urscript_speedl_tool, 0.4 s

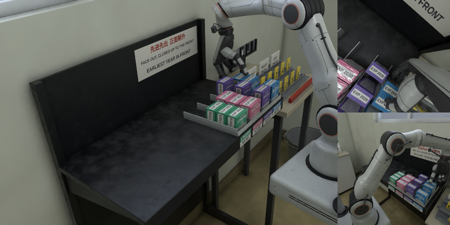R 261 572 1327, 54 70 -46, -53 71 46, 61, tips 21 25 177, 34 107 179, 9 108 178, -14 58 94, -30 56 84. Base. Camera 651, -4 48 88, 100 8 0

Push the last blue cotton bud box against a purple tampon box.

speedl(in_tool([0.000, -0.060, 0.061, 0.00, 0.00, 0.00]), a=5)
rq_move(141)
set_thumb([0.000, 0.000, 0.000])
set_index([0.000, 0.000, 0.000])
set_middle([0.000, 0.000, 0.000])
set_ring([0.000, 0.000, 0.000])
set_little([0.000, 0.000, 0.000])
set_base([0.000, 0.000, 0.000])
